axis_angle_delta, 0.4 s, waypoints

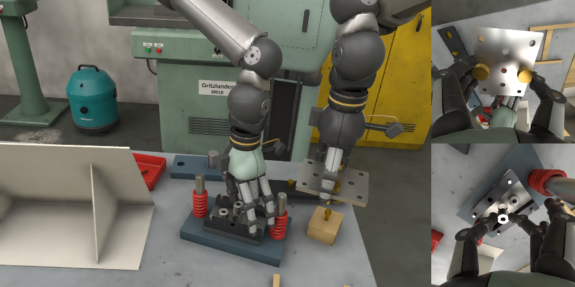R 594 30 85, 3 -1 -100, 62 78 1, 16, tips 0 -18 144, 23 77 145, 0 15 145, -23 78 145. L 585 195 194, 0 -1 -100, 100 0 0, 89, tips 0 54 145, 23 -52 147, 0 -52 146, -23 -52 147. Base. Camera 1183 178 610, -80 -28 -53, -34 94 2

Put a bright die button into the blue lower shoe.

right position: -0.1 0.0 -1.0; gripper: 0.1; thumb: 0.0 1.4 -0.6; index: 0.0 0.0 0.0; middle: 0.0 -2.1 -0.9; ring: 0.0 0.0 0.0
left position: 0.0 0.0 0.3; rotation: 0.97 -0.26 -0.03 0.2; gripper: 7.4; thumb: 0.0 -4.9 -1.1; index: 0.0 2.8 -0.3; middle: 0.0 3.0 -0.3; ring: 0.0 2.9 -0.3
base: 0.0 0.0 0.0
